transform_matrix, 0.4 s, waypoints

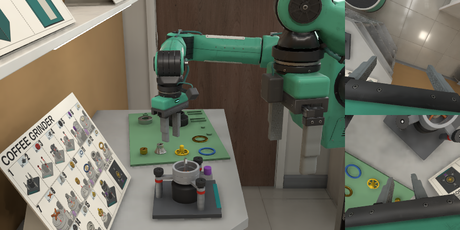R 546 19 1010, 1 0 -100, 72 69 1, 38. L 430 558 1201, 0 0 -100, 0 100 0, 110. Camera 674 1087 1457, -12 -93 -34, -99 13 -3
right matrix: -0.692 0.722 0.009 0.546 0.722 0.692 0.001 0.019 -0.005 0.007 -1.000 1.010; gripper: 0.038
left matrix: -1.000 0.001 0.001 0.430 0.001 1.000 0.003 0.558 -0.001 0.003 -1.000 1.201; gripper: 0.110

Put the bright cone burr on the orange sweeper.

right matrix: -0.693 0.721 0.007 0.563 0.721 0.693 0.000 -0.128 -0.005 0.005 -1.000 0.954
left matrix: -1.000 0.001 0.001 0.430 0.001 1.000 0.004 0.558 -0.001 0.004 -1.000 1.201
